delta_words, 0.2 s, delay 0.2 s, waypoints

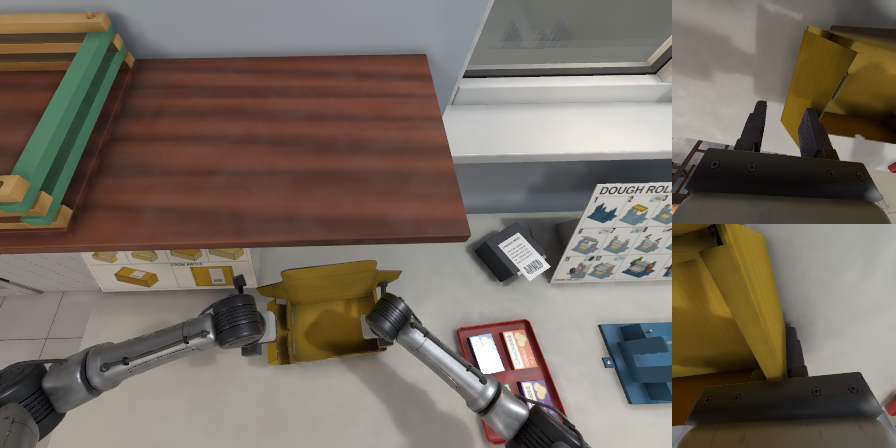R 108 827 122, 0 100 0, 99 0 12, 9. L -168 725 94, 0 100 0, 99 0 15, 41. Base. Head 0 63. Camera 846, 0 89 45, 100 0 0

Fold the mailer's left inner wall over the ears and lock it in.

R left 3 down 6 near 2 tipaway 0 close 3 L right 20 up 3 away 7 ccw 2 open 18 B500500500 E497500
